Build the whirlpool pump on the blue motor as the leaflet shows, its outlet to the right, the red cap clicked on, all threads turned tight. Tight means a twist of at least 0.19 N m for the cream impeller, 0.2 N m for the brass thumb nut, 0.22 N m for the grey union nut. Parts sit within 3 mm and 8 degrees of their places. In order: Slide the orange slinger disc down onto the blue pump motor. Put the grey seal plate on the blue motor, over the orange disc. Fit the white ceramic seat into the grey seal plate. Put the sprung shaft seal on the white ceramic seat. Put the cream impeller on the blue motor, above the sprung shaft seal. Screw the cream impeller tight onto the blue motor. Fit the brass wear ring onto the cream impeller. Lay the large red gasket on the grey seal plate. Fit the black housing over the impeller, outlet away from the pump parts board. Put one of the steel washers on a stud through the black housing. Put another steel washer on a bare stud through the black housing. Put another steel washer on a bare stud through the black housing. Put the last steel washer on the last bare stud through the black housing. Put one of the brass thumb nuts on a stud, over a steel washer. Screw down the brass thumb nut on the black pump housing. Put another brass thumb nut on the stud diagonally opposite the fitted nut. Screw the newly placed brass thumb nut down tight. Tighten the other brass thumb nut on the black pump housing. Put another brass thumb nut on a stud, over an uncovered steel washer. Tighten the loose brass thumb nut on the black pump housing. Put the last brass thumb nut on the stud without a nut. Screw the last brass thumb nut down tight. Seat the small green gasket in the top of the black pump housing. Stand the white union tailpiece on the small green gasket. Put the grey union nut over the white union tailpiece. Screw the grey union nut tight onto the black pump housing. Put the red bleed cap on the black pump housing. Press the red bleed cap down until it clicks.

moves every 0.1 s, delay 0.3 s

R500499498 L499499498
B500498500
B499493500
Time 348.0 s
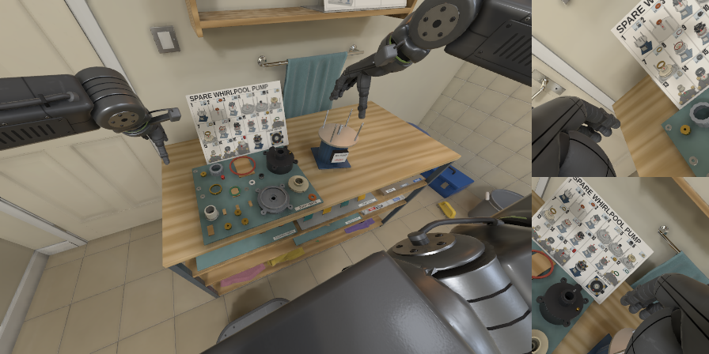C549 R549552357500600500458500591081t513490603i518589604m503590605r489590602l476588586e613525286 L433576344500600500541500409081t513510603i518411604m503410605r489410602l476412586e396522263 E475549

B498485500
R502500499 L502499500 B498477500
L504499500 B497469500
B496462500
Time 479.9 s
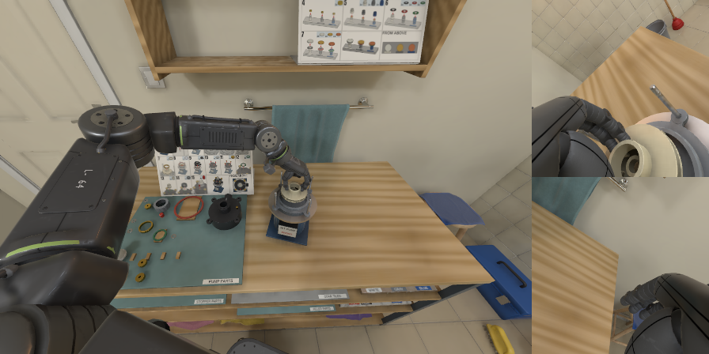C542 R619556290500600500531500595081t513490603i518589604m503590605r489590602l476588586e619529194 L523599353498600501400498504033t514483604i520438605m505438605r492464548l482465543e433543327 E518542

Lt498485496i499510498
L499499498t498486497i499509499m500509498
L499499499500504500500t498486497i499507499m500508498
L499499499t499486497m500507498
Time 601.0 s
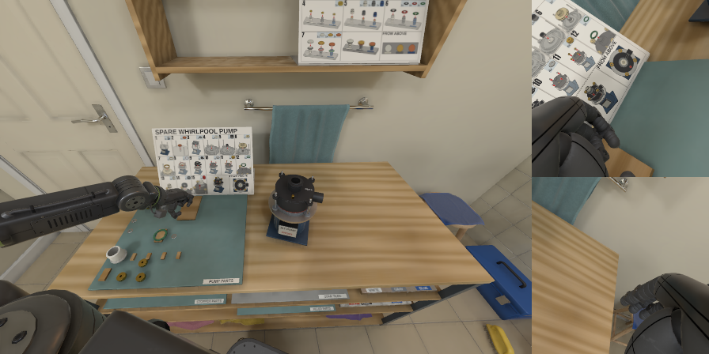C542 R619556290500600500531500595081t513490603i518589604m503590605r489590602l476588586e620529195 L428625349500600500457500410015t514480590i514442591m506463562r492466556l482467550e377555272 E518542

L477514483501477500500
L480514484500479500500
L484518488500483500500
L489520491500487500500e501507499
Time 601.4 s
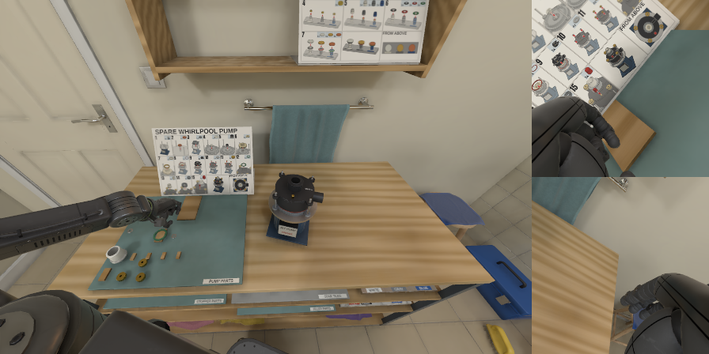C542 R619556290500600500531500595081t513490603i518589604m503590605r489590602l476588586e620529195 L420630343500600500483500401015t514480590i514442591m506463562r492466556l482467550e375555266 E518542

L493517494
hold
hold
hold
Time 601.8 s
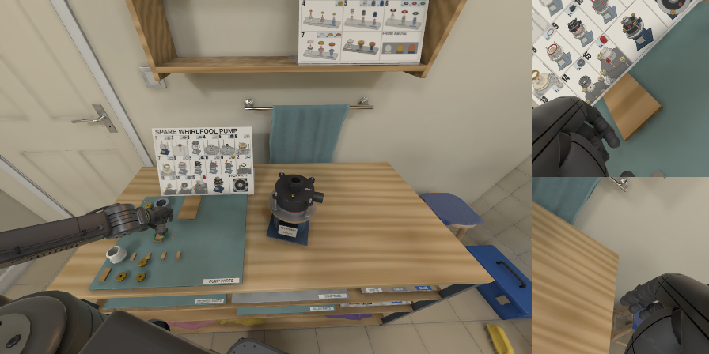C542 R619556290500600500531500595081t513490603i518589604m503590605r489590602l476588586e620530195 L415636340500600500501500400015t514480590i514442591m506463562r492466556l482467550e375556263 E518542

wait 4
L501500499
hold
hold
hold
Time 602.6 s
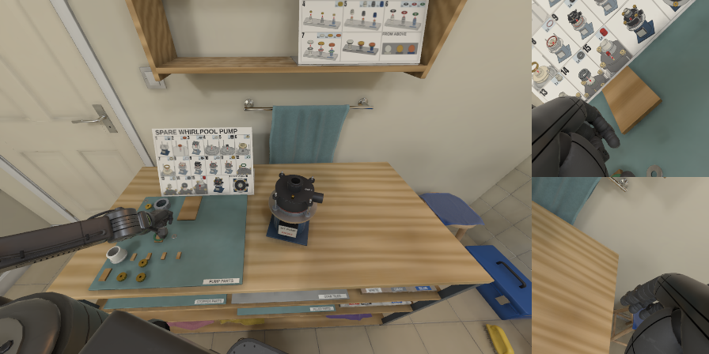C542 R619557290500600500531500595081t513490603i518589604m503590605r489590602l476588586e620530195 L414638339500600500503500400015t514480590i514442591m506463562r492466556l482467550e375557263 E518542

hold
L501509499
L501519499
L501527499499500500500e503499521
L501529499e505499526
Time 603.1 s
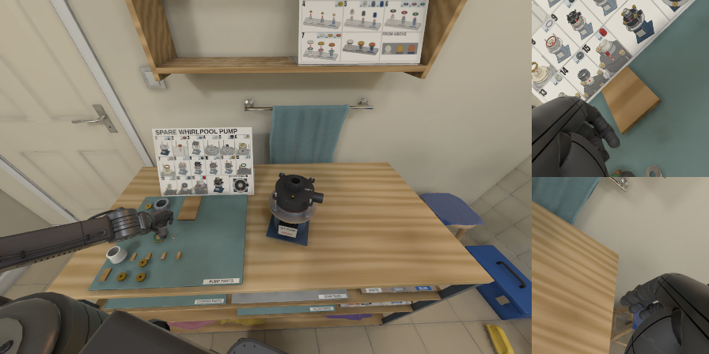C542 R619557290500600500531500595081t513490603i518589604m503590605r489590602l476588586e620530195 L415638339500600500503500400015t514480590i514442591m506463562r492466556l482467550e375558263 E518542

L500527499e505498524
L500521499e505501520
L500514499e503500513
hold
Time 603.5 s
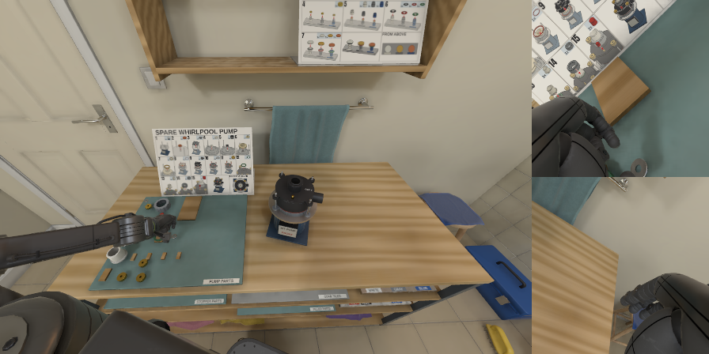C542 R619557290500600500531500595081t513490603i518589604m503590605r489590602l476588586e620530195 L415646339500600500503500400015t514480590i514442591m506463562r492466556l482467550e376558268 E518542

hold
hold
hold
Li500499501
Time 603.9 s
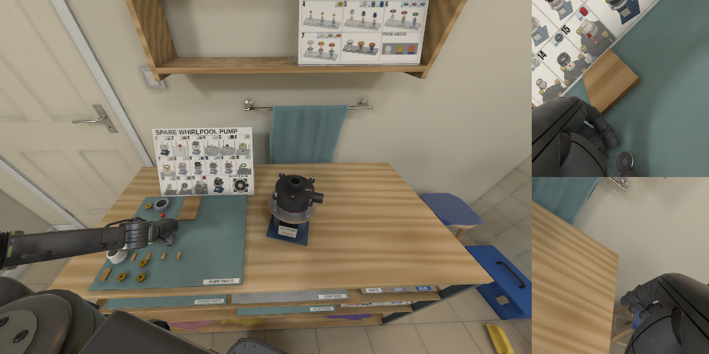C542 R619557290500600500531500595081t513490603i518589604m503590605r489590602l476588586e620530195 L415651339500600500503500400015t514480590i514442591m506463562r492466556l482467550e377558273 E518542

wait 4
L500501499
hold
hold
L500500499
hold
hold
Li499499501
hold
hold
Lt501495500i501505501
Li501505500
hold
Li500505500
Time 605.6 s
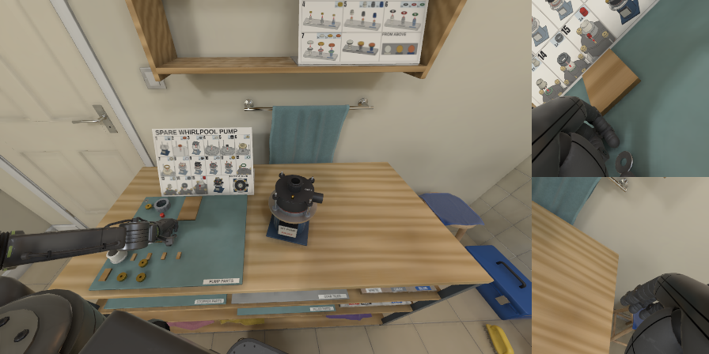C542 R619557290500600500531500595081t513490603i518589604m503590605r489590602l476588586e620530195 L415651339500600500503500400015t514480590i514441591m506463562r492466556l482467550e377558274 E518542

Lt500499500i500505500
Lt500499500
Lt500502500i500501500
Lt500498499i500502499m500500499r500500499l500500499
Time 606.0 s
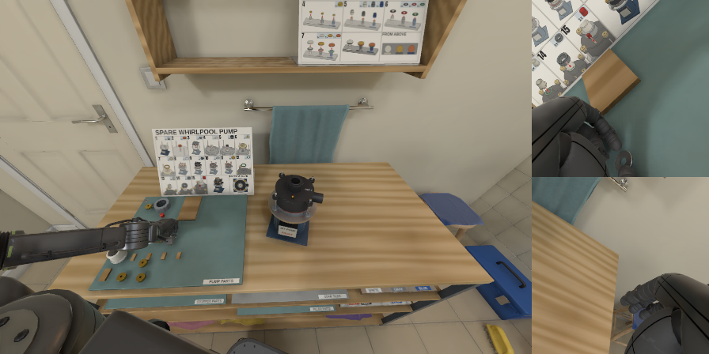C542 R619557290500600500531500595081t513490603i518589604m503590605r489590602l476588586e620530195 L415651339500600500503500400008t515475590i515446591m506463562r492466556l482467550e377558274 E518542

Lt500497498i500503498m500500497r500500497l500500498
Lt500496498i501504498
Lm500500497l500500498
Lm500500497r500500498l500500498
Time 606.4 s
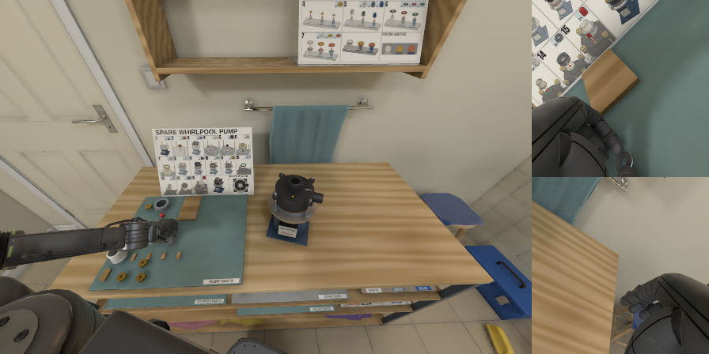C542 R619557290500600500531500595081t513490603i518589604m503590605r489590602l476588586e620530195 L415651339500600499503499400007t515476591i515449591m506463562r492466555l482467550e377558274 E518542

Lr500500498
L500501499m500500497r500500498l501500498
hold
L500500499m500500497r500499498l500499498
hold
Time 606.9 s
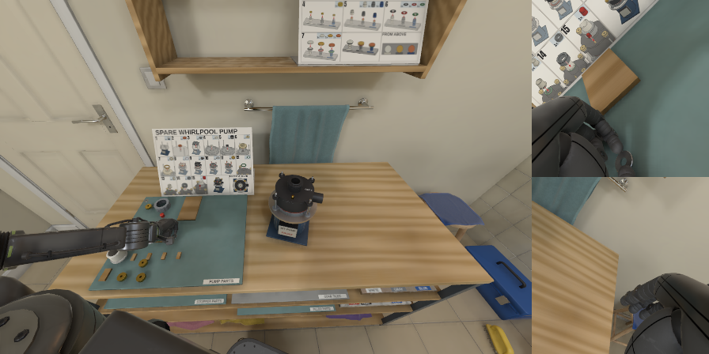C542 R619557290500600500531500595081t513490603i518589604m503590605r489590602l476588586e620530195 L415651339500600499503499400007t515475590i515449591m506463557r492467552l482467547e377558274 E518542

hold
hold
Lr500499499l500500499
hold
hold
L500501499
hold
hold
L499500499
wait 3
L501491500
L504481502
L514470507500503500500
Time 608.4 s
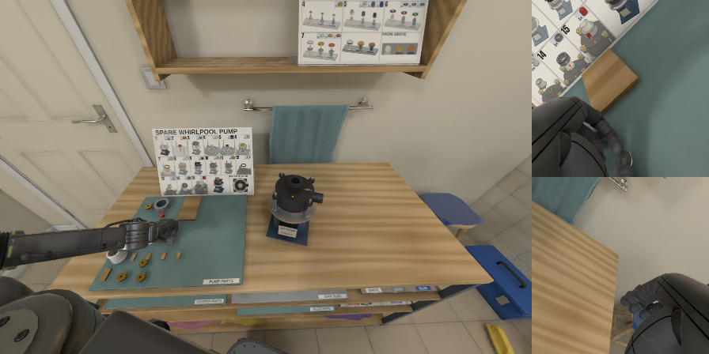C542 R619557290500600500531500595081t513490603i518589604m503590605r489590602l476588586e620530195 L415651339500600500503500400007t514475590i515448591m506463554r492465549l482466544e377558274 E518542

L525464513500507500500
L538461518500511500500
L548460522501514500500
L555460523501515500500
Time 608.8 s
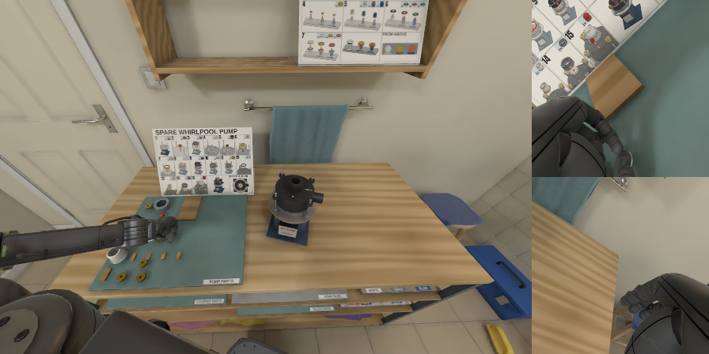C542 R619557290500600500531500595081t513490603i518589604m503590605r489590602l476588586e620530195 L416647340500600499503499400007t514475590i515448591m506463554r492465549l482466544e377557272 E518542

L559460521500515500500t500497499i500503499
L561460518500515499500i500502500
L553465513500513499500t500498502i500502503m500500508r500501507l501502506
L536476508500509499500t500497502
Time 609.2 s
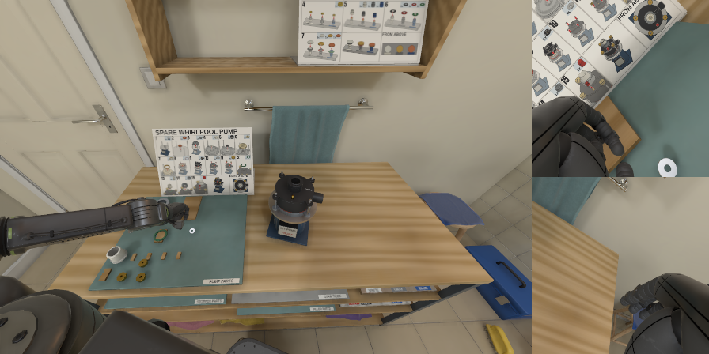C542 R619557290500600500531500595081t513490603i518589604m503590605r489590602l476588586e620530195 L429635346500600500490500401003t515473589i516452590m506463554r492465549l482466544e378557276 E518542

Lt500497502i500503502
Lt500496500i500504499l500500502
L501498499t500495500i500503499
hold
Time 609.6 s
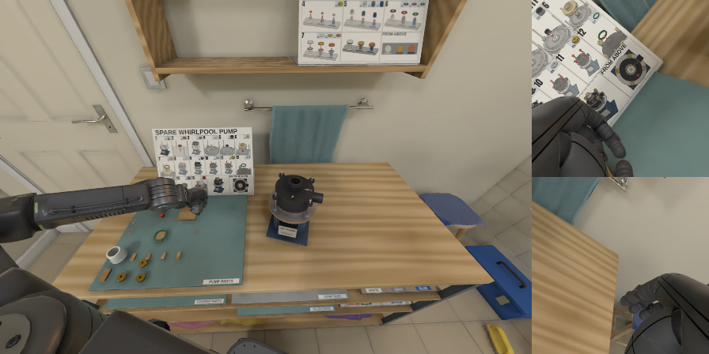C542 R619557290500600500531500595081t513490603i518589604m503590605r489590602l476588586e620530195 L445624351500600500476500403000t515470590i516454592m506464560r492466553l482468548e381557286 E518542

Lt500496500
L498501498t500501499
L491506495500498500500t500505500i500496500
L482512490500496500500t500511501i499489500
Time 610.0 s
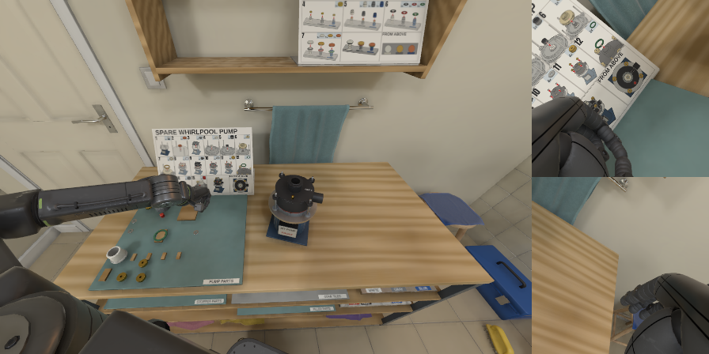C542 R619557290500600500531500595081t513490603i518589604m503590605r489590602l476588586e620530195 L447623351500600500475500403000t514466591i516456592m506463562r492466555l482468550e382556287 E518542

L473520485500494500500t499513501i498485500
L469525482500493500500
L469527481500493500500t500506500
L473526482500493500500t500502499
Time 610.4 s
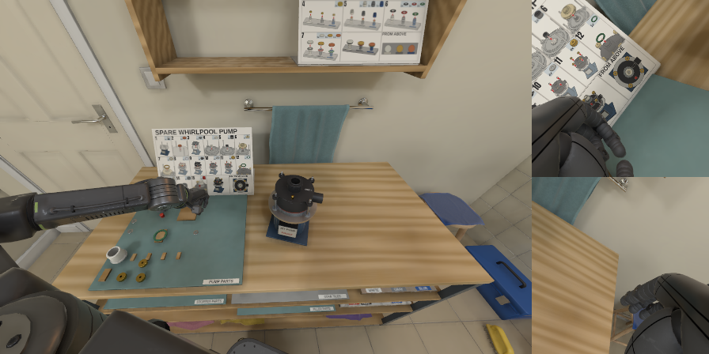C542 R619557290500600500531500595081t513490603i518589604m503590605r489590602l476588586e620530195 L444625350500600500477500403003t514472591i515450592m506463562r492466555l482468550e381557285 E518542

L482525487
L490523492
L496516496
hold
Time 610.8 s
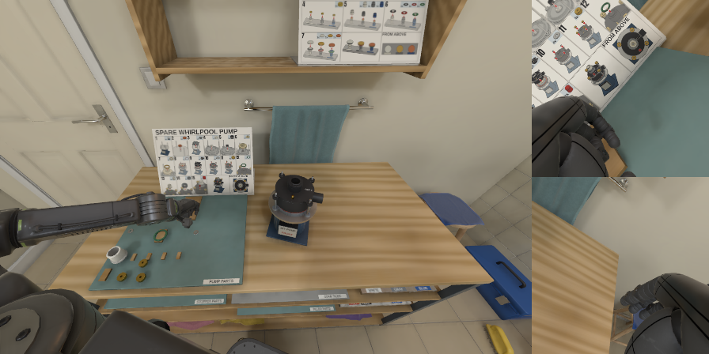C542 R619557290500600500531500595081t513490603i518589604m503590605r489590602l476588586e620530195 L435633345500600500484500401016t514480591i514441592m506463562r492466555l482468550e379557279 E518542

hold
hold
hold
hold
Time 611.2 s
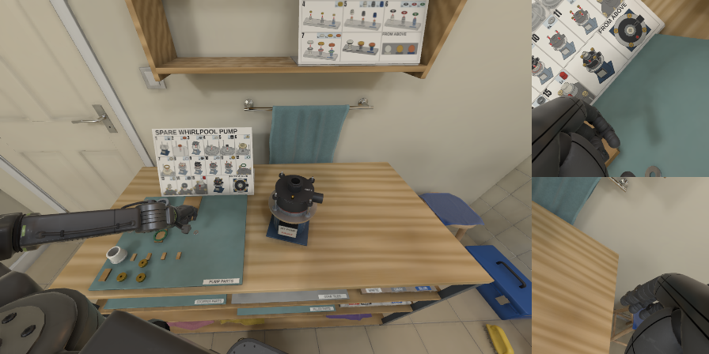C542 R619557290500600500531500595081t513490603i518589604m503590605r489590602l476588586e620530195 L434638344500600500485500401016t514480591i514441592m506463562r492466555l482468550e379557279 E518542

L499510499
L500519499501500501500
L500528499
L500530499
L500527499
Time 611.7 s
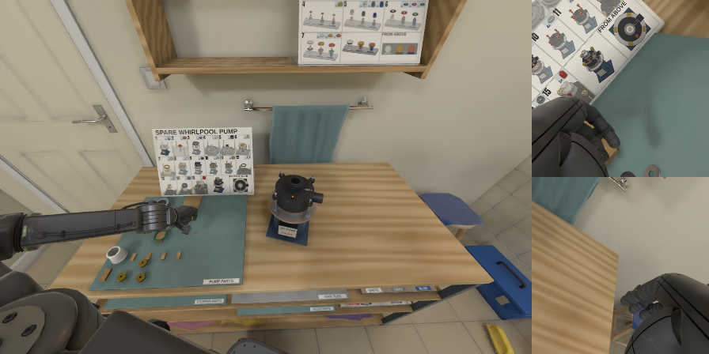C542 R619557290500600500531500595081t513490603i518589604m503590605r489590602l476588586e620530195 L433639344500600500486500401016t514480591i514441592m506463562r492466555l482468550e379557279 E518542

L500521498
L500513498
hold
L500503499
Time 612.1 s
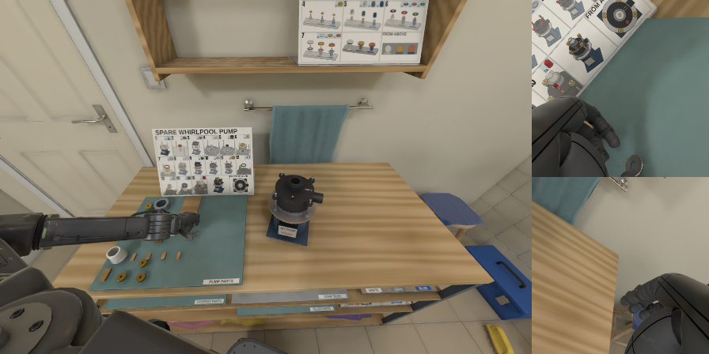C542 R619557290500600500531500595081t513490603i518589604m503590605r489590602l476588586e620530195 L433648343499600500485500401016t514480591i514441592m506463562r492466555l482468550e381559284 E518542

L500501499
hold
hold
Lt501495500i501505500
hold
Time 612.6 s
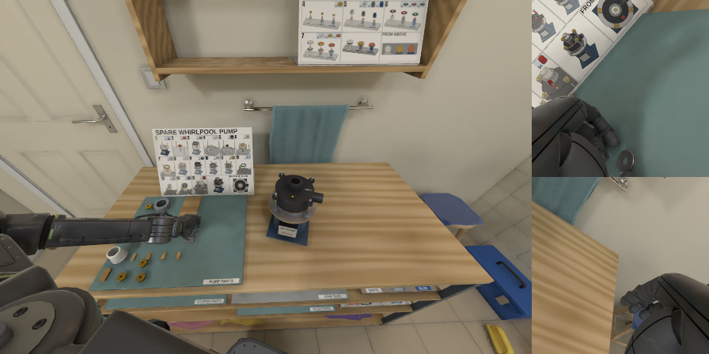C542 R619557290500600500531500595081t513490603i518589604m503590605r489590602l476588586e620530195 L433651344499600501486500401016t514480591i514441591m506463562r492466555l482468550e382560286 E518542

hold
Li500505501
hold
Lt500498500i500505501
Lt500498500i501505500
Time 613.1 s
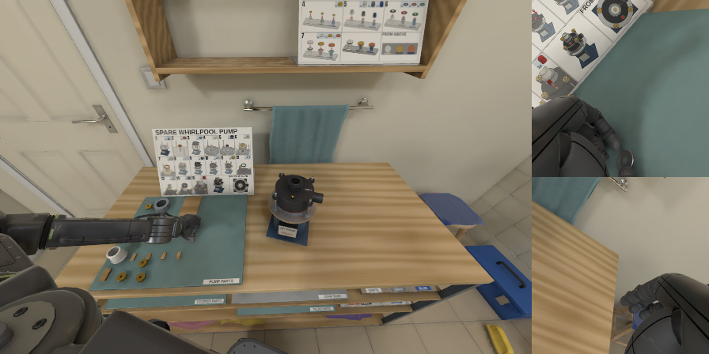C542 R619557290500600500531500595081t513490603i518589604m503590605r489590602l476588586e620530195 L433651343499600500485500401009t514476591i515446591m506463562r492466555l482468550e382560286 E518542

Lt500501500i500501500
Lt500498498i501503498m500500499r500500499l500499499
L500500499t500497498i500503498m500500497r500500497l501500498
Lt501495498i501504498
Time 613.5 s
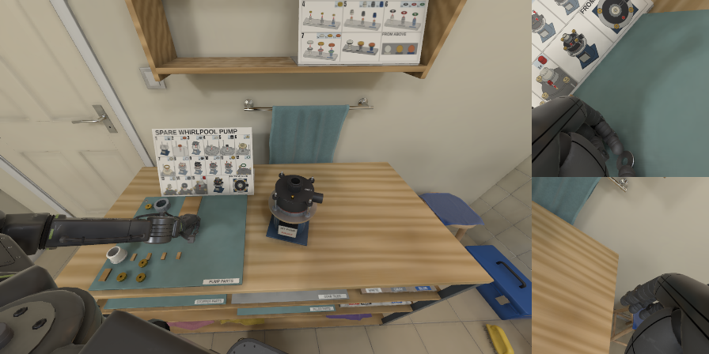C542 R619557290500600500531500595081t513490603i518589604m503590605r489590602l476588586e620530195 L433650344499600501485500401007t515475591i515450592m506463562r492466555l482468550e382560286 E518542

Lm500500497l501500498
L500500499m500500497r500500498l500500498
Lt500496498r500500498l500500498
hold
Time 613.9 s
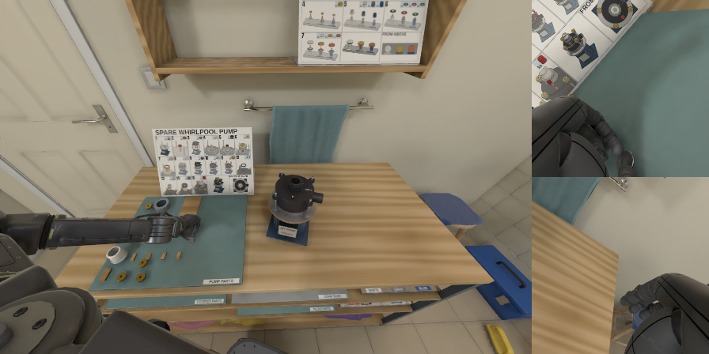C542 R619557290500600500531500595081t513490603i518589604m503590605r489590602l476588586e620530195 L434651343499600500485500401007t515475591i515449591m506463559r492466553l483467548e382560286 E518542

Lm500500497r500500498l500500498
hold
L499501499
Li500505498r500499498l500499499
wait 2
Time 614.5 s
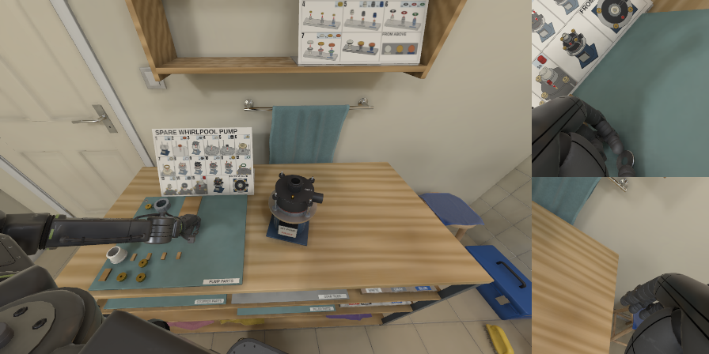C542 R619557290500600500531500595081t513490603i518589604m503590605r489590602l476588586e620530195 L434651343499600500485500401007t515475591i516449591m506463555r492466550l482467545e382560286 E518542

L500491500
L503480501
L514467505500503500500
L527458510500507500500
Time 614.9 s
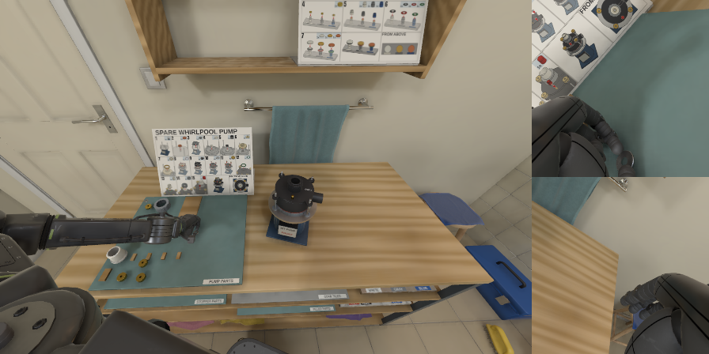C542 R619557290500600500531500595081t513490603i518589604m503590605r489590602l476588586e620530195 L434651343499600500485500401007t515475591i515449591m506463554r492465548l482466544e382560286 E518542

L541454513500511500500
L551452515500513499500
L557451514500514499500
L559450512500515499500
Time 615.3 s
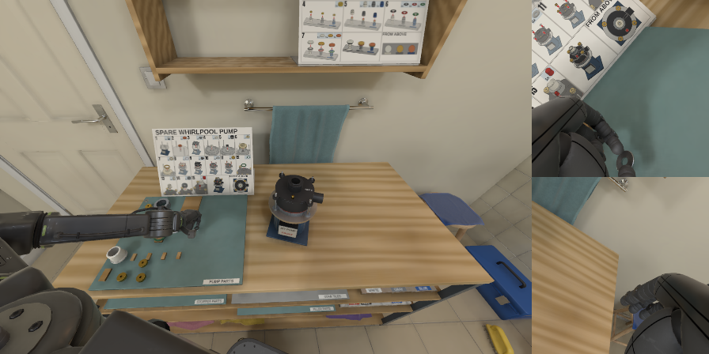C542 R619557290500600500531500595081t513490603i518589604m503590605r489590602l476588586e620530195 L437643345499600500483500401007t515475591i515449592m506463554r492465548l482466544e381559284 E518542

L560450509500515500500
L561451506500515500500e523491537
L562451503500515500500e526488538
L562451501500515500500e530486539
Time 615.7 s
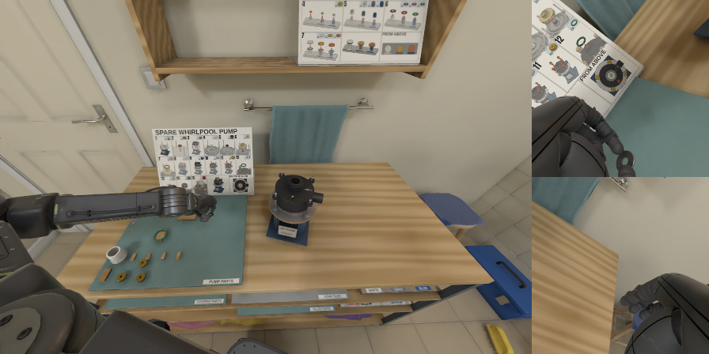C542 R619557290500600500531500595081t513490603i518589604m503590605r489590602l476588586e620530195 L453629349500600500470500405007t515475591i515449592m506463554r492465548l482466544e384558291 E518542

L562452497500515500500e533483537
L562452494500515499500
L562453491500514499500
L561453489500514499500
